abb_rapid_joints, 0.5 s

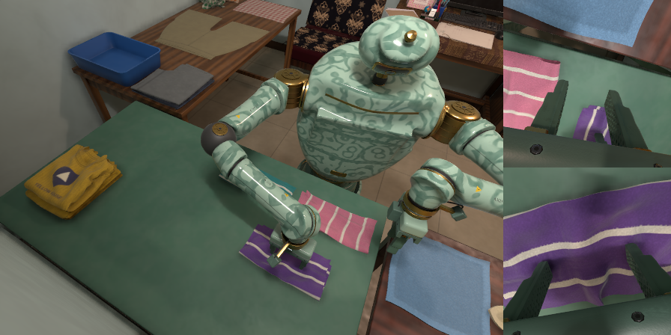R joints 108 28 -101 96 -119 95 50, 551 -114 780, 0 0 -100, -20 -98 0, 80. L joints 110 36 -78 121 131 -123 30, 483 125 911, 18 0 -98, 98 -12 18, 41. Torso joints 168. Base. Camera 879 -147 1541, -62 -17 -77, -30 95 3
T_ROB_R: MoveAbsJ [108.3,28.3,-101.4,95.9,-118.9,94.5,50.5], vmax, fine, tool0;
T_ROB_R: g_MoveTo 80.4;
T_ROB_L: MoveAbsJ [109.6,36.4,-78.2,120.8,130.9,-123.3,29.7], vmax, fine, tool0;
T_ROB_L: g_MoveTo 41.1;
Set_torso [167.5];
Set_base [0.0,0.0,0.0];

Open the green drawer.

T_ROB_R: MoveAbsJ [107.3,28.3,-101.7,95.7,-119.5,93.6,51.0], vmax, fine, tool0;
T_ROB_L: MoveAbsJ [109.6,36.4,-78.2,120.7,130.9,-123.3,29.6], vmax, fine, tool0;
Set_base [0.2,0.2,0.0];
